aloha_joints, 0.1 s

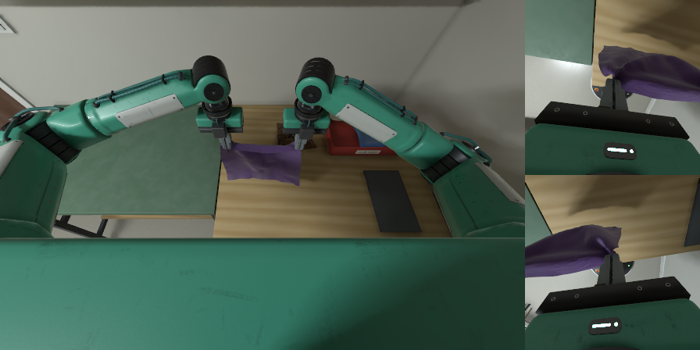R joints 57 30 -60 114 67 -111 73, 502 -109 332, 1 0 -100, -1 -100 0, 2. L joints 68 33 -73 113 75 -101 75, 505 105 333, -1 -1 -100, -1 -100 1, 2. Torso joints 821. Base. Head 0 60. Camera 123 0 815, 50 0 -87, 0 -100 0
[1.191, 0.582, -1.279, 1.972, 1.316, -1.756, 1.309, 0.02, 0.992, 0.522, -1.043, 1.993, 1.168, -1.940, 1.268, 0.02, 0.821, 0.000, 0.000, 0.000, -0.001, 1.046]

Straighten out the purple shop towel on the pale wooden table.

[1.195, 0.583, -1.276, 1.985, 1.322, -1.764, 1.321, 0.00, 1.006, 0.528, -1.054, 2.007, 1.184, -1.938, 1.285, 0.01, 0.820, 0.000, 0.000, 0.000, 0.001, 1.046]
